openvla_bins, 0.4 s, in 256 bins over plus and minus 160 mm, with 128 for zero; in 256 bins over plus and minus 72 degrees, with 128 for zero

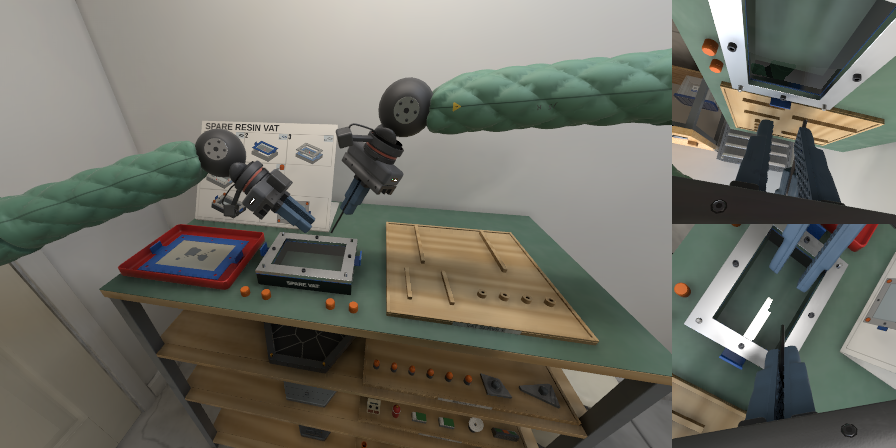R 26 -36 509, -43 74 52, -55 -67 50, 3. L -61 -3 509, 75 62 23, 16 -50 85, 20. Base. Camera 378, 0 -86 -51

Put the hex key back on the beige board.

164 134 107 166 74 120 0 183 114 110 129 124 134 47 128 128 128
